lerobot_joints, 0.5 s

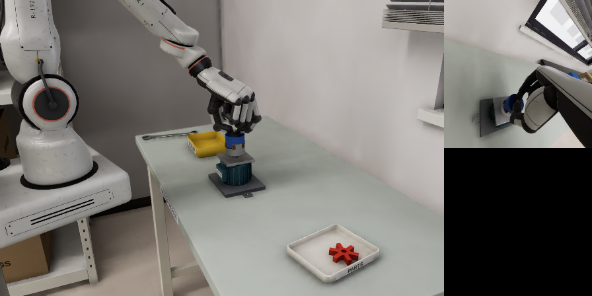R joints 3 -2 137 -69 40 88, 495 -120 949, 0 -1 -100, 57 -82 1, 2, tips 24 48 154, 26 81 156, 9 64 89, -14 61 80, -31 59 72. Torso joints 526. Camera -153 -892 1314, 57 73 -37, 78 -62 -4
{"j1.pos": 3.3, "j2.pos": -2.4, "j3.pos": 137.4, "j4.pos": -68.8, "j5.pos": 40.1, "j6.pos": 88.2, "grip.pos": 2, "thumb_x.pos": 24.1, "thumb_y.pos": 48.5, "thumb_z.pos": 154.0, "index_x.pos": 26.1, "index_y.pos": 80.8, "index_z.pos": 156.2, "middle_x.pos": 8.9, "middle_y.pos": 63.6, "middle_z.pos": 89.3, "ring_x.pos": -14.0, "ring_y.pos": 61.2, "ring_z.pos": 79.6, "little_x.pos": -31.1, "little_y.pos": 59.3, "little_z.pos": 72.3, "t1.pos": 525.8}

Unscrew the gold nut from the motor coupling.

{"j1.pos": 3.3, "j2.pos": -2.6, "j3.pos": 137.6, "j4.pos": -68.9, "j5.pos": 40.2, "j6.pos": 88.2, "grip.pos": 4, "thumb_x.pos": 24.4, "thumb_y.pos": 45.2, "thumb_z.pos": 154.3, "index_x.pos": 26.4, "index_y.pos": 83.8, "index_z.pos": 156.6, "middle_x.pos": 8.9, "middle_y.pos": 62.8, "middle_z.pos": 89.0, "ring_x.pos": -14.2, "ring_y.pos": 61.6, "ring_z.pos": 79.4, "little_x.pos": -30.6, "little_y.pos": 59.3, "little_z.pos": 72.3, "t1.pos": 525.6}
